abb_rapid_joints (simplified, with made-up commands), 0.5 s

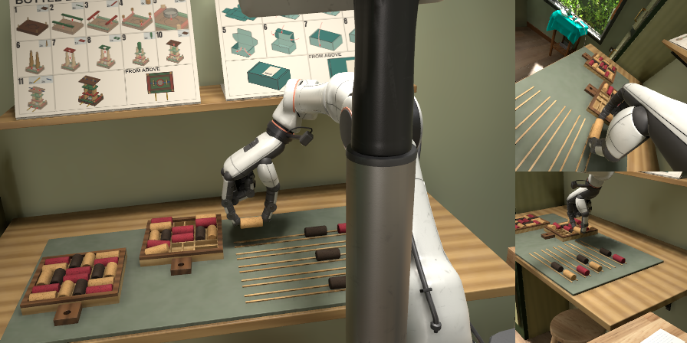R joints 4 28 75 10 92 -121, 668 92 92, -1 0 -100, 16 99 -1, 29, tips 21 32 176, 21 100 178, 9 64 89, -14 61 80, -31 60 72. Torso joints 425. Base. Camera -401 340 629, 90 -23 -36, -27 -96 -6
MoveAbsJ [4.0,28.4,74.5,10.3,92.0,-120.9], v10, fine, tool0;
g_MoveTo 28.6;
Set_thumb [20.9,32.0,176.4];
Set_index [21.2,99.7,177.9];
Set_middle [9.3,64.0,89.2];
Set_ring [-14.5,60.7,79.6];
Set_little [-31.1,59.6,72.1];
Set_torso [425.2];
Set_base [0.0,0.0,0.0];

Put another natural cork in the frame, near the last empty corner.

MoveAbsJ [-4.5,33.0,68.2,13.0,86.0,-110.5], v300, fine, tool0;
g_MoveTo 14.1;
Set_thumb [21.8,42.7,174.4];
Set_index [22.4,90.1,176.2];
Set_middle [9.3,64.1,89.2];
Set_ring [-15.0,61.4,79.4];
Set_little [-30.2,59.2,72.9];
Set_base [0.0,0.1,0.0];
